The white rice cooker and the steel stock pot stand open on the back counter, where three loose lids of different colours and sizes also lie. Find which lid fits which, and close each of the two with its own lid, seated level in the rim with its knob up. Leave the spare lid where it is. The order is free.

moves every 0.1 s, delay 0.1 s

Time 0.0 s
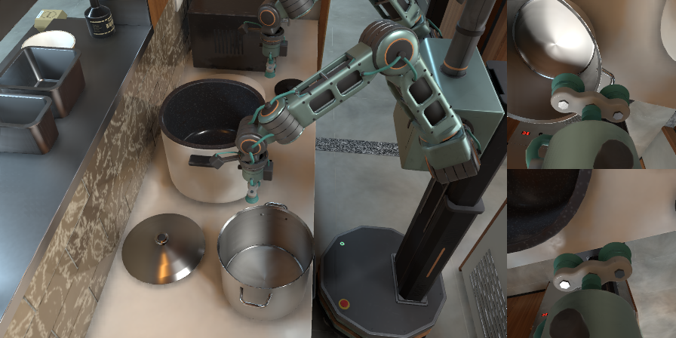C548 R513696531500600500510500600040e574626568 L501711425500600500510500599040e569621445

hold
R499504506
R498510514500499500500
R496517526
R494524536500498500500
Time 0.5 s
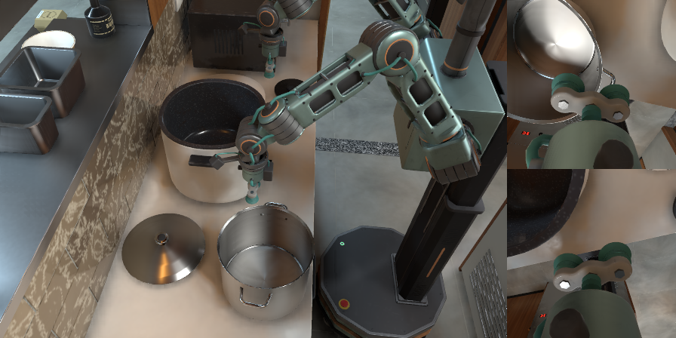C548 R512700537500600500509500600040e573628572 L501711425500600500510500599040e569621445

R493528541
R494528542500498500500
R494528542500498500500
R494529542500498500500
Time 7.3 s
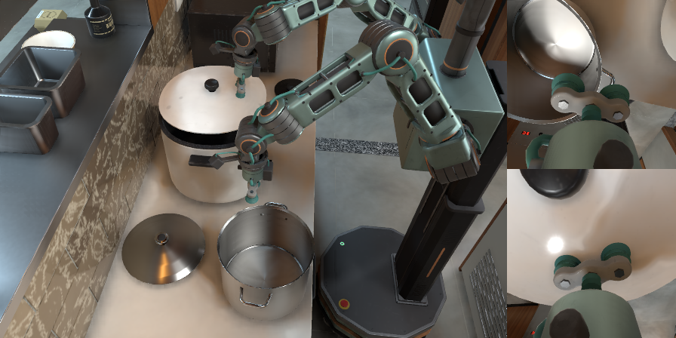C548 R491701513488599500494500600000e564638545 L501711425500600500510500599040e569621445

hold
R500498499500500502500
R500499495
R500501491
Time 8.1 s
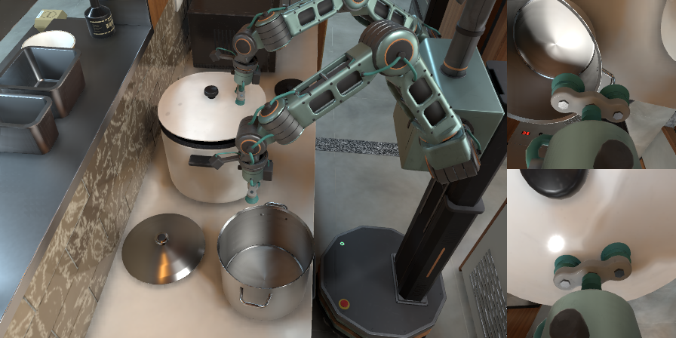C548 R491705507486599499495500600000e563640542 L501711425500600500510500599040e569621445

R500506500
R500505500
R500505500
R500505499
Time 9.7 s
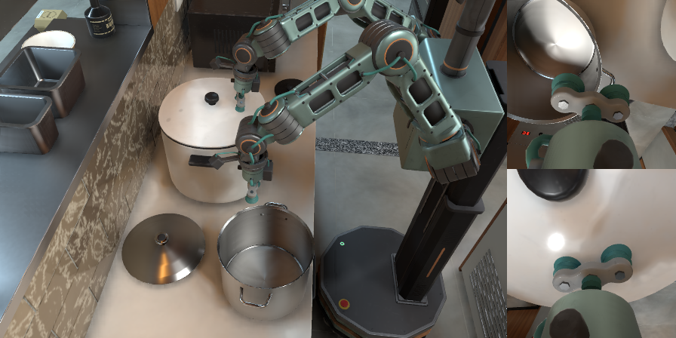C548 R491710507486599499494500600040e562642542 L501711425500600500510500599040e569621445

R501492500 L490502501500498501500
R502483501 L479507503500496502500
R511472504500499499500 L468518504500495503500
R522466508500498497500 L461528505500493504500
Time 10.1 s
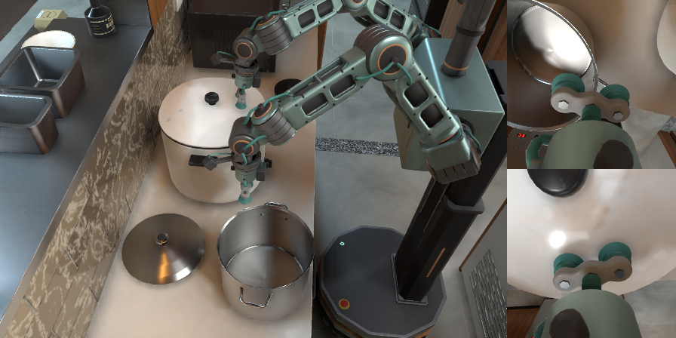C548 R493703507487599499494500600040e565638543 L493715426498600500505500600040e563626443

R534473513500498496500 L460533506500492505500
R543483517501498495500e516477533 L461535506499492505500
R548491518501497495500e515480538 L462536506499492505500
R548495518500497494500 L462537506500492505500
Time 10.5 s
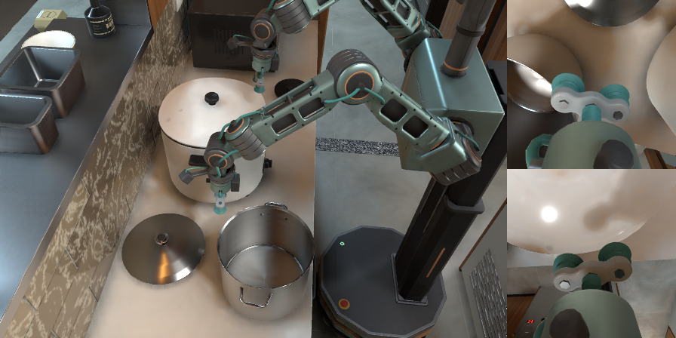C548 R510694513492600500490500599040e572628556 L475730428492600499493501600040e550640440

R546496517500498494500 L464536505500493505500
R543496515501498495500 L467533504500493505500
R535497512501498496500 L473526503500494505500
R525498509501498497500 L481519503500496504500
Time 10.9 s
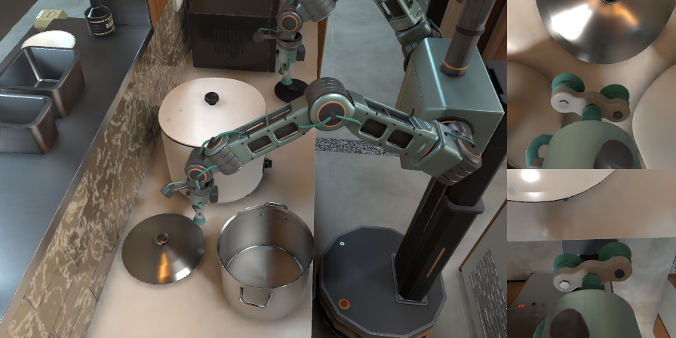C548 R527693520498600500487500599040e579622570 L462744430486599498483500599040e541656438

R514499505 L490510502
R505500502500500498500
hold
L500500500
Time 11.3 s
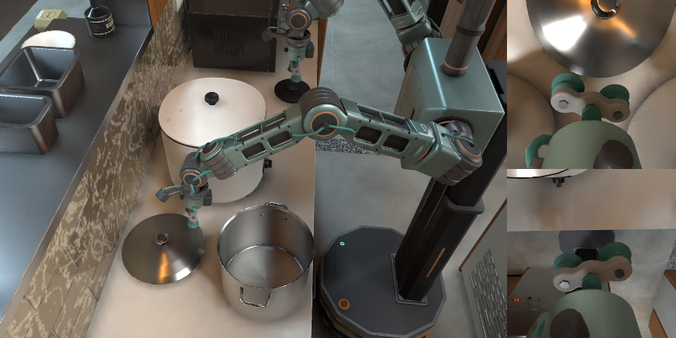C548 R531692521500600500486500599040e580622572 L459746430485599497481500598040e539659438

L499502500
L495509499499500502500
L491519498499500504460
L486532497499500507500
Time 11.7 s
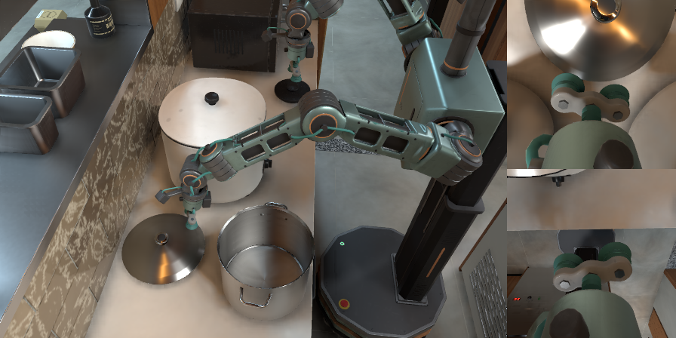C548 R531692521500600500486500599040e580622572 L456752430481598497481500598040e538663438

L482541495498499508500
L485541496498499508500
L491536498499500507500
L496528499499500505500
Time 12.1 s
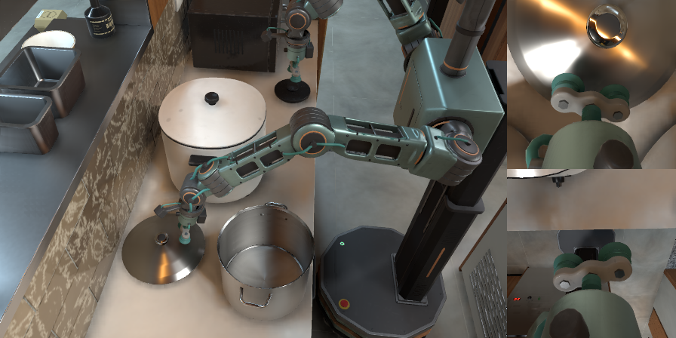C548 R530692521500600500486500599040e580622572 L451769428471596494481500598000e534676438

L499520500
L500513500
R500500500 L500509500
L500504500
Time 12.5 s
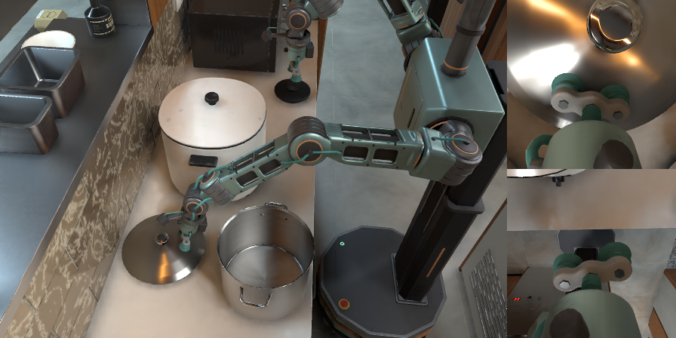C548 R531692521500600500486500599040e580622572 L451774429470595494480500598000e534681438

L500502500
hold
hold
L500494500
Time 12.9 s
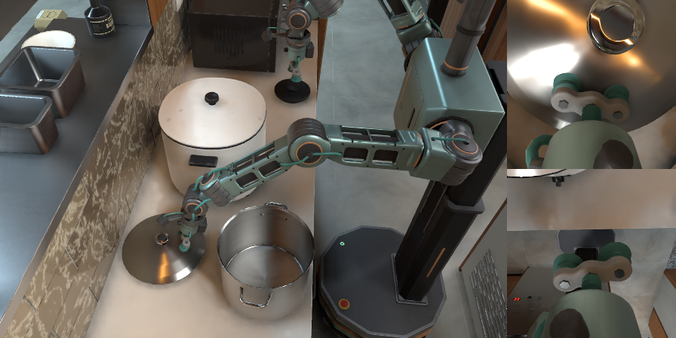C548 R531692521500600500486500599040e580622572 L451774429471595494480500598000e533682438

L501484500
L502467499
L506453498
L508446498
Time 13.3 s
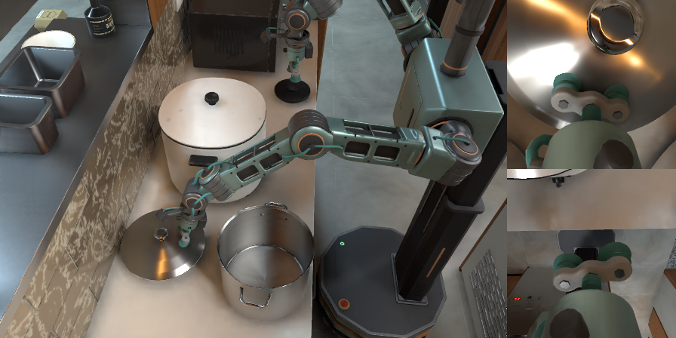C548 R530692521501600500486500599040e580622571 L452762428470595494480500598000e535671439

L508446498500499501500
L507448498
L507449498500499500500
L511450497500499500500
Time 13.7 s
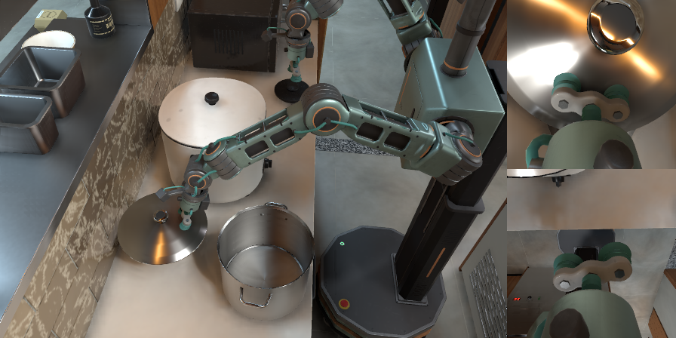C548 R531692521500600500486500599040e580622571 L455738427470595494479500598000e542654439

L516451495500499500500
L524455492500498501500e524462505
L532461489
L540473488500499500500
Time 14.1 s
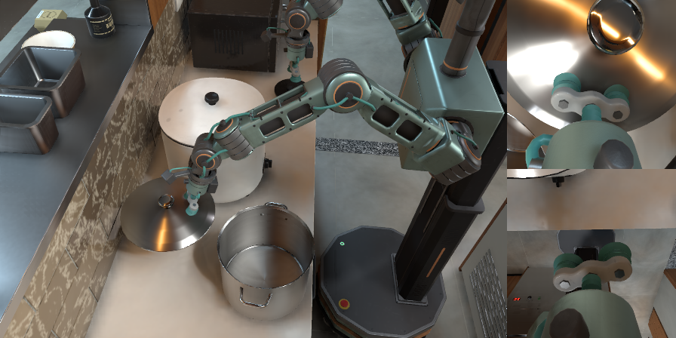C548 R531692521500600500486500599040e580622571 L465722424469595493477500597000e552637441

L545483486
L547493483500499500500
L548498483500498500500
L549501483
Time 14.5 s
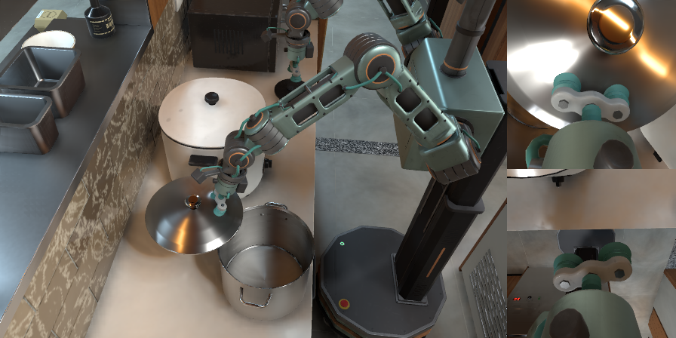C548 R531692521500600500486500599040e580622571 L485718417470595493476500597000e564625442

L549502484
L549503484500498500500
L548502484
L542502486
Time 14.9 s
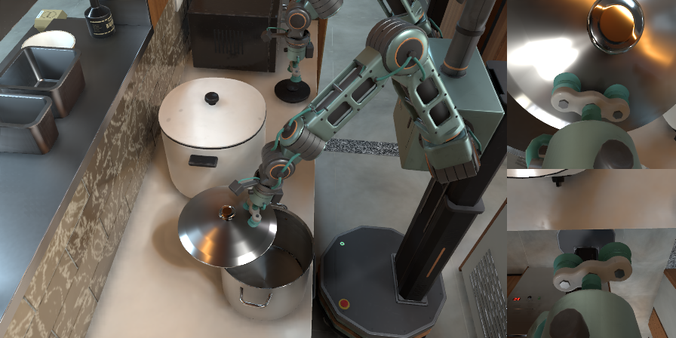C548 R531692521500600500486500599040e580622571 L508719410470595492474500597000e574617441

L536502488
L527501491
L518500493
L509500496
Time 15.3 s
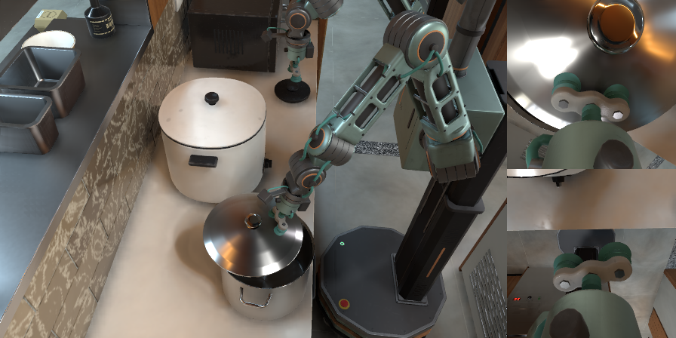C548 R531692521500600500486500599040e580622571 L518720406470595492474500597000e580613440

L503500499500499500500
hold
L500499500499500501500
hold
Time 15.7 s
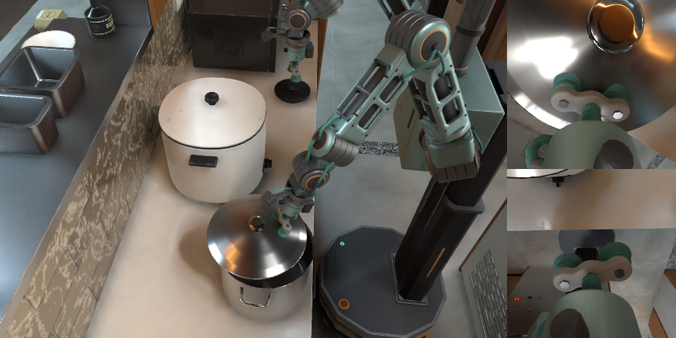C548 R531692521500600500486500599040e580622571 L518720406471595492473500596000e580613440

hold
L504499499e500500502
L509501497500500500500e502499501
L512504496e502499498
